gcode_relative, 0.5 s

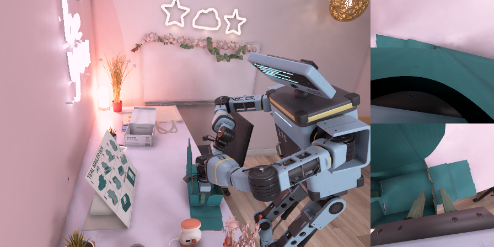R 463 -115 94, 43 -1 -90, -4 -100 0, 38. L 513 97 38, 0 0 -100, -2 -100 0, 2. Base. Camera 706 1017 839, -9 -91 -40, -100 8 5

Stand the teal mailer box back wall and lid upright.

T1 G91 G1 X21.6 Y-0.8 Z-49.3 A-0.1 B0.0 C0.4 S32.1
T2 G91 G1 X0.0 Y0.0 Z0.0 A0.0 B0.0 C0.0 S3.2
